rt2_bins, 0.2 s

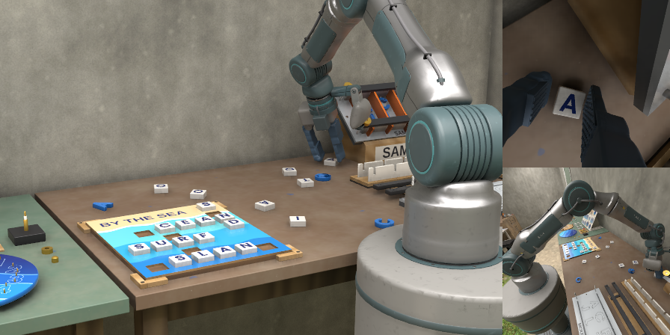R 633 -398 24, -1 -40 -92, -91 -38 18, 37. Base. Camera -692 1090 528, 71 -65 -26, -67 -74 0

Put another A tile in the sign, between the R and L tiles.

0 128 128 128 128 128 128 254 128 128 128
